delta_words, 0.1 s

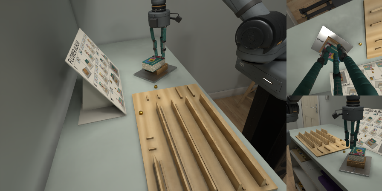R 56 345 852, 0 100 0, 54 0 -84, 29. Camera 461, -5 58 82, 100 9 0

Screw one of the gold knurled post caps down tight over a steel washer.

R left 15 up 2 near 57 ccw 20
